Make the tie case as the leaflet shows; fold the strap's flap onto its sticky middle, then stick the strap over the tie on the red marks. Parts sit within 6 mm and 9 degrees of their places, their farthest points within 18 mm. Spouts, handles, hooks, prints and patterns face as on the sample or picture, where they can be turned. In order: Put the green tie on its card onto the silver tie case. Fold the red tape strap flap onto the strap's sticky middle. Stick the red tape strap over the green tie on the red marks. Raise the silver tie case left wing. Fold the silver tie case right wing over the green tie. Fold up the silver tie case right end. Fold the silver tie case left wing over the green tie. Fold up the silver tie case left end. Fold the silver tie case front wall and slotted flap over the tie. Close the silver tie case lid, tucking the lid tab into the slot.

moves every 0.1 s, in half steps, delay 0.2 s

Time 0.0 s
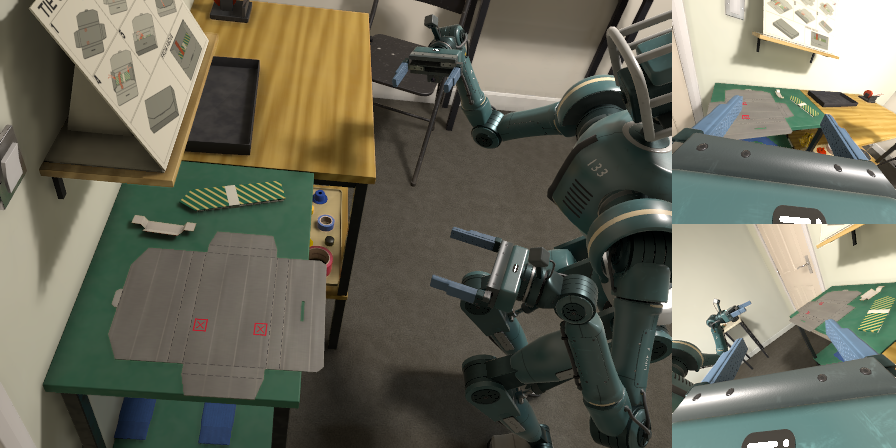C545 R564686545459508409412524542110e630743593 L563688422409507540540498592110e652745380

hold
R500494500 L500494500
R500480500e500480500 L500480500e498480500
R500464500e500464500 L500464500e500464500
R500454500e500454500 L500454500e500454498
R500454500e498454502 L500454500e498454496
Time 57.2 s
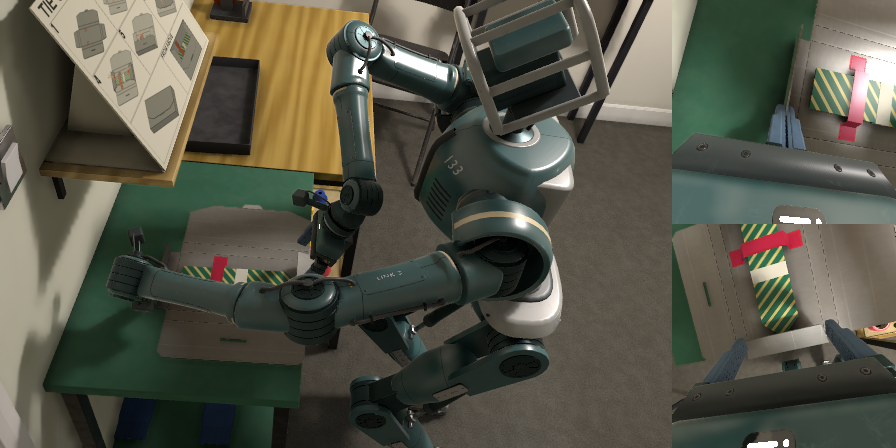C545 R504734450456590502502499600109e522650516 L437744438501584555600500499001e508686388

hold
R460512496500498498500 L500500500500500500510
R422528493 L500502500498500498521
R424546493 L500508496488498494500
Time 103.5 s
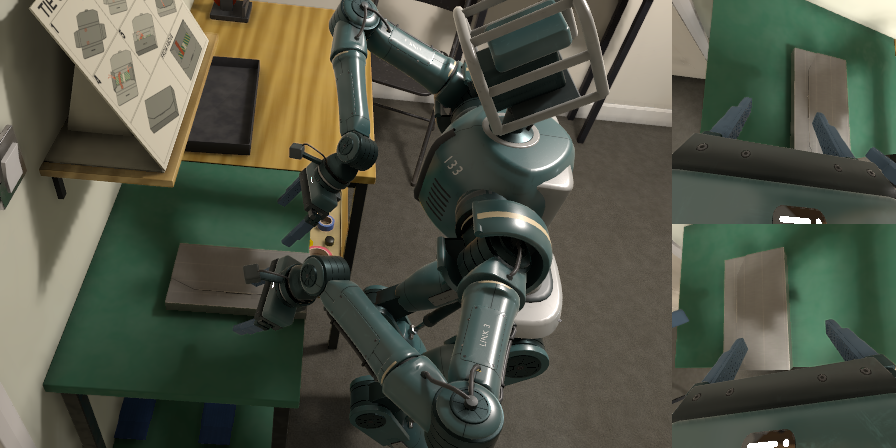C545 R495724468442580488486505599110e523650544 L482724416442577527518480596086e557676340

hold
hold
hold
hold
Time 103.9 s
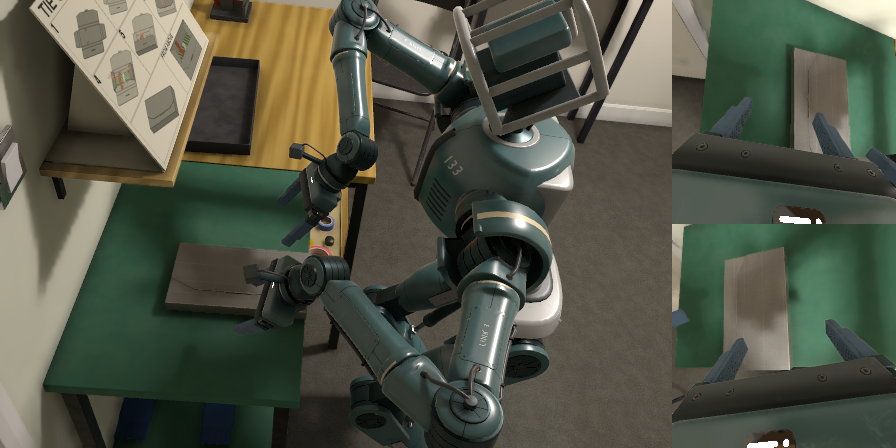C545 R495724468442580488486505599110e523650544 L482724416442577527518480596086e557676340

hold
hold
hold
hold
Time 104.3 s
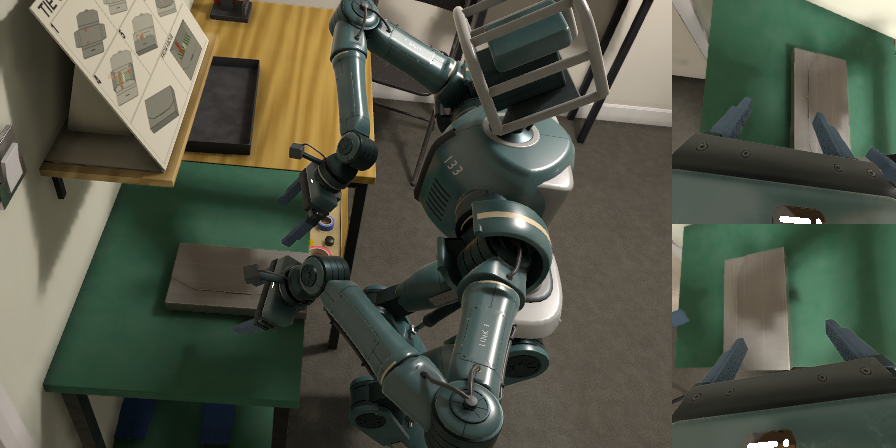C545 R495724468442580488486505599110e523650544 L482724416442577527518480596086e557676340

done
